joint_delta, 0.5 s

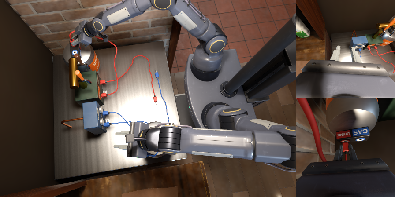R joints -5 44 -24 78 23 7 -30, 721 -333 254, 77 -9 -63, 10 99 -2, 19. L joints 4 0 10 111 156 -21 3, 519 213 409, 75 -16 -64, -21 -98 0, 34. Torso joints 582. Base. Camera 420 304 1142, -3 -30 -95, -99 13 -1

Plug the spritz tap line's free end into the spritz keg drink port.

R506508505497499500499481 L500502500498499499501500 B500500500
